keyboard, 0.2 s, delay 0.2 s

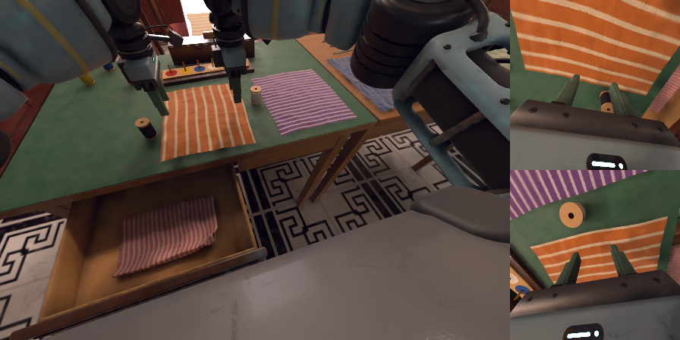R -57 288 453, -1 100 0, 26 0 -97, 55. L -247 289 400, 0 100 -1, 27 0 -96, 55. Base. Camera 1132, 0 84 54, 100 0 0

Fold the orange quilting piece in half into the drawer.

R> f14 L> f13 w1
